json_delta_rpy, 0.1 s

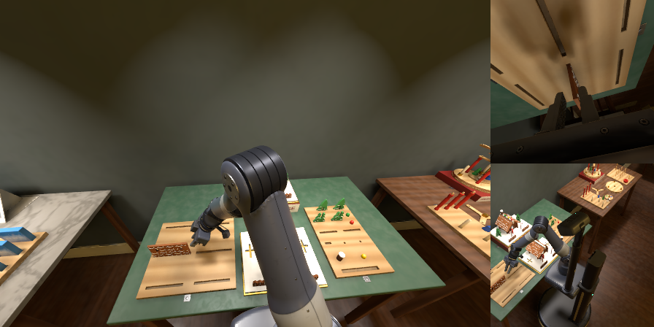R 414 319 121, 2 54 -84, -100 5 1, 22. Base. Camera 28 145 782, 81 -9 -59, -11 -99 0

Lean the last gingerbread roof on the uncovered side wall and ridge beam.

{"arm": {"position": {"x": 0.2, "y": 2.3, "z": -4.1}, "rotation": {"roll": 0.0, "pitch": 0.0, "yaw": 0.4}}}
